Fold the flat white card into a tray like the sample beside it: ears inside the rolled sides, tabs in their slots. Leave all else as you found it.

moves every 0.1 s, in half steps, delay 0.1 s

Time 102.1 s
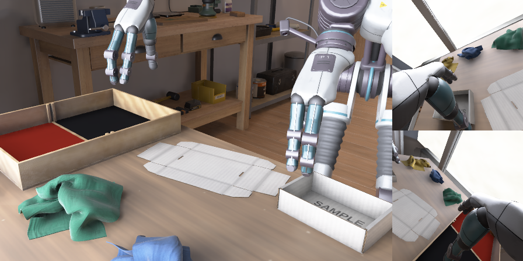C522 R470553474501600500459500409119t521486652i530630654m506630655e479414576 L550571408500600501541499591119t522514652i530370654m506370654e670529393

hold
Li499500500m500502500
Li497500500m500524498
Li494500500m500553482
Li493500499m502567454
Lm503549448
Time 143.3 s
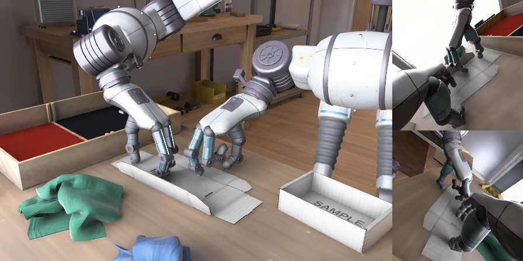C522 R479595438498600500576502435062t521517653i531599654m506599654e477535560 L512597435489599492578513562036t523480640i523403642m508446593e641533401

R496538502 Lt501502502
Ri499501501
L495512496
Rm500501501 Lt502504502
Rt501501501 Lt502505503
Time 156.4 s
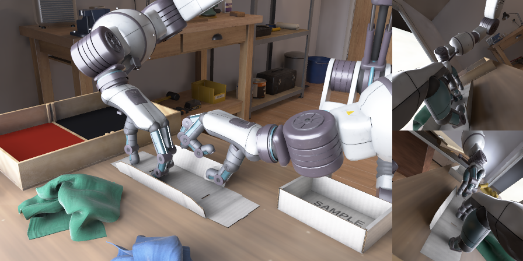C522 R478595437500600499575499434062t522517653i530599654m506600654e477535560 L503588428448578535564563457036t523481641i523403642m508446593e651522392

Ri501503501 L526504457489522482500
L526498451487522481500
L511490444490516487500
Ri501504501 L492482435494508492500t499500500
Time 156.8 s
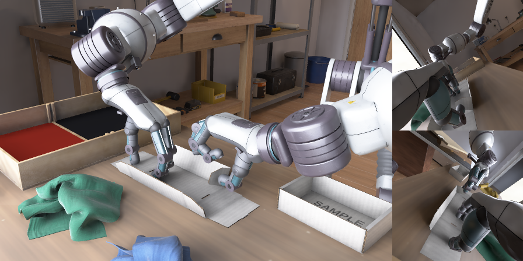C522 R478595437500600499575500434062t522517654i530599654m506600654e477535560 L509588419462585536562552442036t524481640i523403642m508446593e646512389

Rt499500500 L469482429
L450488426
L436502430
L434514436
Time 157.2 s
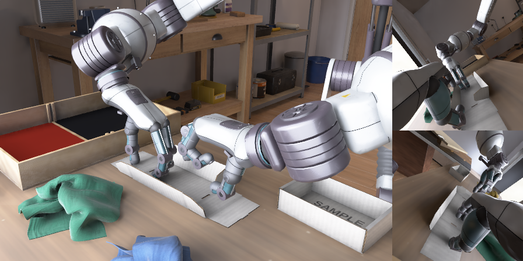C522 R478595437500600499575500434062t521517654i530599654m506600654e477535560 L503584405464586535562550440036t523481641i523403642m508446593e637507390

L447526463
Rt499499500 L468534491
L489532509
L501522514
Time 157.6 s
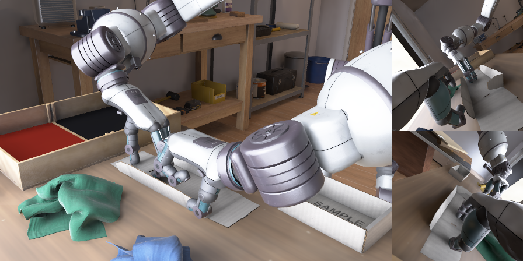C522 R478595437500600499575500434062t522517653i530599654m506600654e477535560 L494588399464586535562550440036t523481641i523403642m508446593e622512398

L515512523
L525508535
L523504541
L510500540503500500500
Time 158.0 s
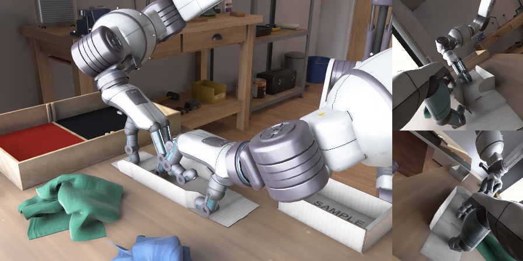C522 R478595437500600499575500434062t521517653i530599654m506600654e477535560 L499590405464587534563550440036t522481641i523403642m508446593e628512395

Ri501505502 L490498533508500506500
L475498526512500510500t501500501
Rt499499499 L469502524512500510500
L469500518512500510500
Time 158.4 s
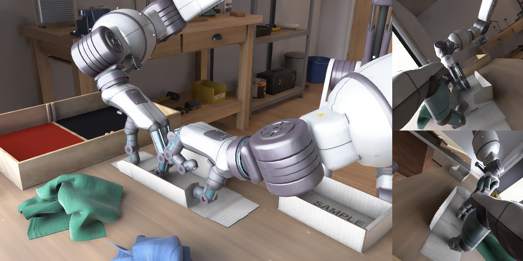C522 R478595437500600499575499434062t521517653i530598655m506600654e477535560 L497589413460583539560556443037t523481641i523403642m508446593e631515395

L471502515512500510500
Ri501505500 L477504512509500508500
Rt500500501i501505500m500501501 L500506497500500500500t500499499
L524508484489500491500i499497502e521464476
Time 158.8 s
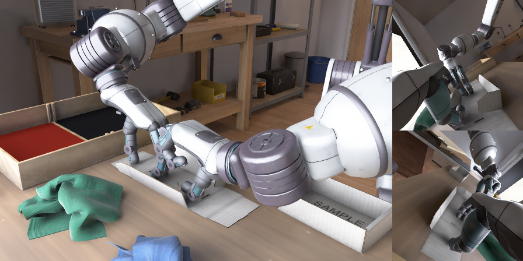C522 R478595438501600498575498434061t521517652i530600655m506598654e477536561 L492588416455578544556563447035t523481641i523406641m508446593e628521399

Rt501499501 L543508474480500480500i500497502e531436461
L549504473477500475500i500500501e529418457
L552490479475500474500
R502532504 L550476482474502472500i500501499
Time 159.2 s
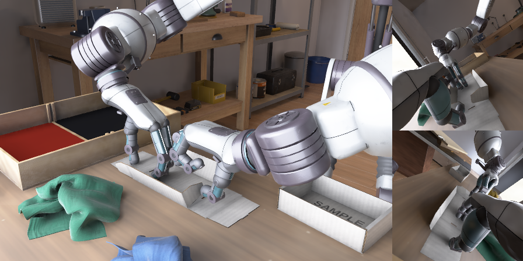C522 R478595437500600499575499434062t521516653i530599655m506599655e477535560 L502589411466588532564547439036t523480640i523403643m508446593e633510392

R502502504 L548466481474502472500
R503468505 L547472482476500472500
R506444500 L530482486486500483500
R511438493500502503500t500501500i500497500
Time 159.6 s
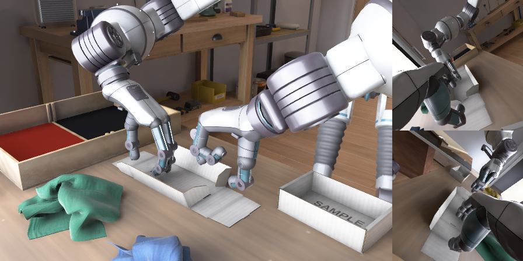C522 R478591438498600501576502435065t521516653i531604655m506599655e476534561 L513583406484598515571522433035t523480640i523403642m508446593e636485386

R537458481498506499500i499496499 L503504503
R553470469500514497500t500497500i499500499m500504500
R541486477498542499500t500493500i499505500m500507500
R516496490498572499500t500490500i500509500m500510500e511496552
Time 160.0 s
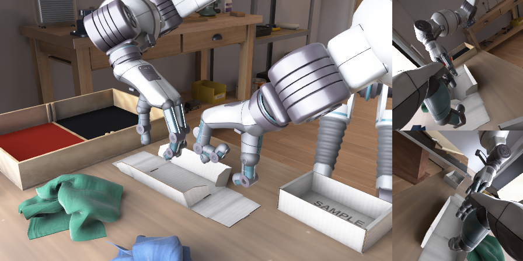C522 R486581433499600500570501428066t521515653i530602655m506601655e475532560 L514583406485598515571521432035t523480640i523403642m508446593e636481386

R504502501496584499500t500490500i500509500m500509500e537538558
R503502503496586499500e567584541
R503506503497590500500t500497500e573594528
R498502499499592502500
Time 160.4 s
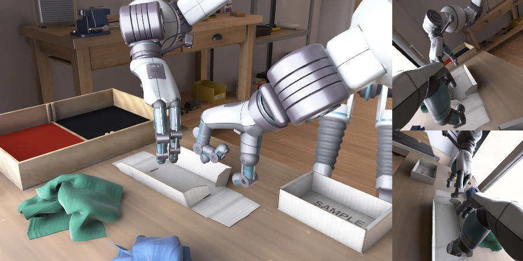C522 R487581433500600500524500403085t521505653i530611655m506611655e482540569 L514583407485598515571521432035t523480640i523403642m508446593e635482386

R500504500499594502500e570584489
R500502500499600502500
R499502502500600503500
R500502500500566503500 L502502501
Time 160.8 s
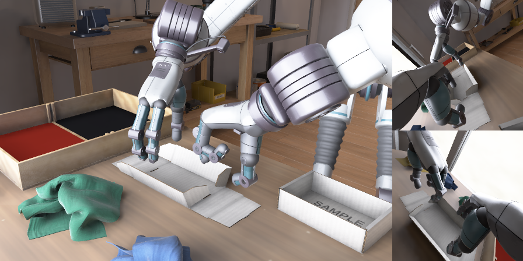C522 R487581433501600499447500415087t521504653i530612655m506612655e497558567 L514583406485598515571521432035t523480640i523403642m508446593e635481386

hold
hold
R499504504502500501500
R500502503
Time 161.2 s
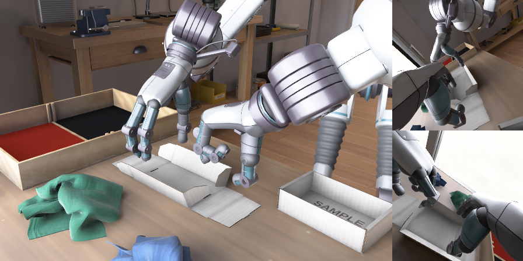C522 R487581433500600499431499427087t521504653i530612655m506612655e504565561 L514583406485598515571521432035t523480640i523403642m508446593e636481386

hold
L503500500
L504500501
hold
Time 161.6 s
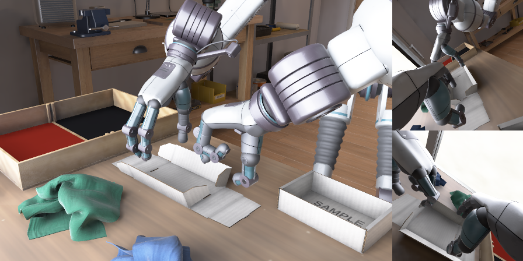C522 R487581433499600500431499427087t521504653i530612655m506612655e504565561 L514583406485598515571521432035t523480640i523403642m508446593e636481386

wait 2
Rt500499500i500501500
Rt500490499i500512496m500506498 L500500500
Rt500473494i500525491m500516495
Rt500460484i500536484m500536485
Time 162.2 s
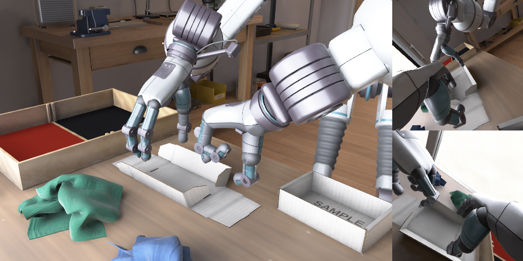C522 R487581433499600500431499427091t521502653i530615654m506613655e504565561 L514583407485598515571521432035t523480640i523403642m508446593e636481385

Rt502464480i500532482m500536483
Rt498477483i500520487m500531482
Rt500491491i500513491
Rt499496495i500507495
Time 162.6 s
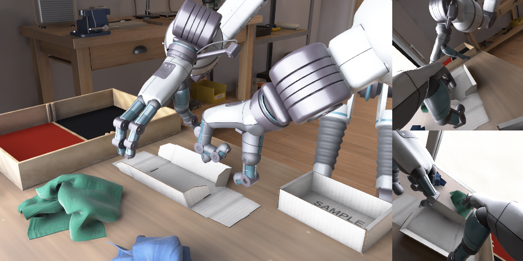C522 R487581433499600500431499427119t522459635i530653635m506653637e504565561 L514582407485598515571521432035t523480640i523403642m508446593e636481385

hold
Rt500499498
R500506500t500503502i500496504m500497503
R503522500t500507505i500492507m500494506
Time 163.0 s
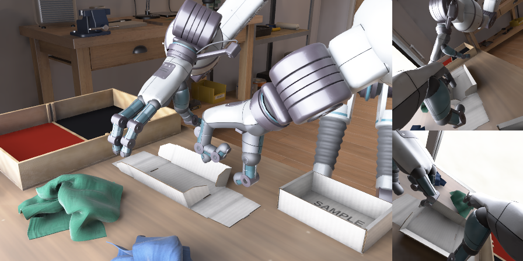C522 R487581433499600500431499427119t521455630i530660630m506660631e504565561 L514583407485598515571521432035t523480640i523403642m508446593e636481385

R503534500t500509510i500490510m500491509
R502534501t500511510i500489510m500490510
R502528501t500511509i500489509m500489509
R502524501t500510506i500488508m500488508
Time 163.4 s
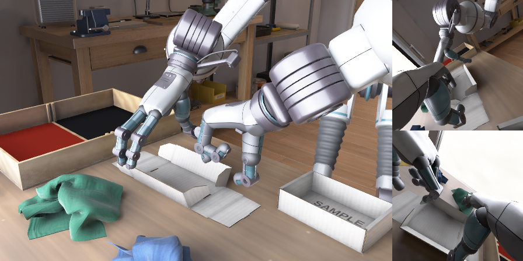C522 R487587433499600500431500427119t521465639i530650640m506651641e506566563 L514583407485598515571521432035t523480640i523403642m508446593e636481385

R500520500i500488508m500488508
R500516500t500504502i500489507m500489507
R500512500t500503501i500489506m500489506
Rt500503502m500489504
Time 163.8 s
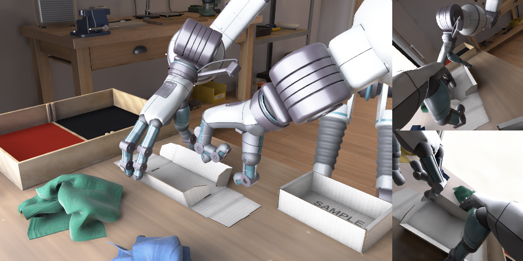C522 R487591433499600500431499427119t521474645i530638649m506639650e507567564 L514583407485598515571521432035t523480640i523403642m508446593e636481385

Rt500493497i500499500m500489502
Rt500490494m500489501
Rm500490500
Rt500511505i500496501m500501500
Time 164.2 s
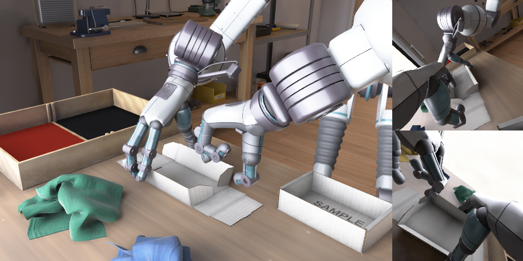C522 R487592433499600500431499427119t521470644i530629654m506623655e508567564 L514583407485598515571521432035t523480640i523403642m508446593e636481385

Rt500518508i500496501
Rt500517508i500497501
Ri501500500m500501500
Rt500504501i501500500m500499500
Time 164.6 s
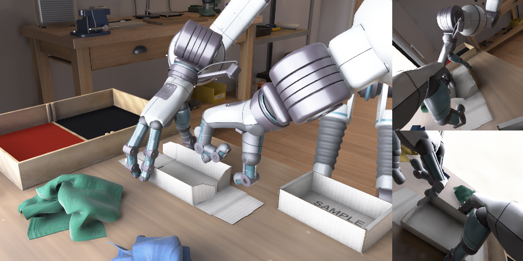C522 R488592433499600500431499427119t521483649i529621656m506624655e508567564 L514582407485598515571521432035t523480640i523403642m508446593e636481385

Rt500509503i500497500m500495500
R500502500t500516506i500492500m500489500
Rt500516506i500493499
Rt501513504i500493499m500493500
